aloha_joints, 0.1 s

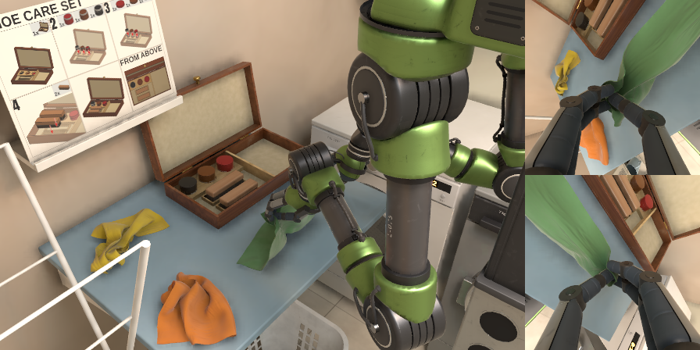R joints -24 -20 132 13 -99 54, 405 -103 1031, 66 -7 -75, 61 -52 59, 0, tips 0 -4 145, 12 1 146, -12 3 147. L joints -26 -20 132 12 -98 56, 404 94 1031, 67 7 -74, -61 -53 -60, 0, tips 0 3 145, 12 -6 147, -12 -7 146. Torso joints 769. Base. Camera -179 808 1815, 53 -61 -59, -75 -66 -1
[-0.449, -0.343, 2.298, 0.208, -1.711, 0.969, 0.00, 0.000, 0.003, 0.145, 0.012, -0.006, 0.147, -0.012, -0.007, 0.146, -0.411, -0.346, 2.302, 0.220, -1.728, 0.934, 0.00, 0.000, -0.004, 0.145, 0.012, 0.001, 0.146, -0.012, 0.003, 0.147, 0.769, 0.000, 0.000, 0.000]

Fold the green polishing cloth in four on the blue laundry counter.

[-0.465, -0.341, 2.316, 0.113, -1.703, 0.809, 0.00, 0.000, -0.026, 0.125, 0.012, 0.020, 0.133, -0.012, 0.015, 0.134, -0.429, -0.346, 2.322, 0.122, -1.715, 0.774, 0.00, 0.000, 0.025, 0.125, 0.012, -0.021, 0.133, -0.012, -0.024, 0.131, 0.769, 0.000, 0.000, 0.000]
